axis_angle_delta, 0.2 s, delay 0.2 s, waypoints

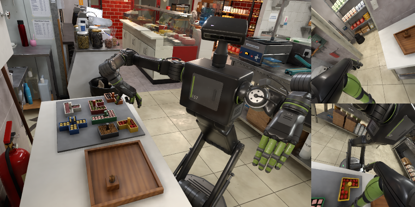R 307 -316 170, -2 -12 -99, -72 69 -7, 96, tips 15 -12 123, 23 106 124, 6 106 125, -10 40 66, -21 39 60. L 344 362 304, 0 0 -100, -100 0 0, 96, tips 15 12 123, 21 -106 124, 4 -106 125, -13 -107 122, -28 -104 102. Base. Camera 909 440 684, -65 -60 -46, -70 71 7

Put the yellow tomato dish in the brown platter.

right position: -0.7 -0.9 -0.8; rotation: 0.80 -0.05 0.60 7.7; thumb: 0.0 0.0 0.0; index: 0.0 0.0 0.0; middle: 0.0 0.0 0.0; ring: 0.0 0.0 0.0; little: 0.0 0.0 0.0
left position: 0.0 0.0 0.0; rotation: 0.45 -0.83 0.33 0.1
base: 0.0 0.0 0.0
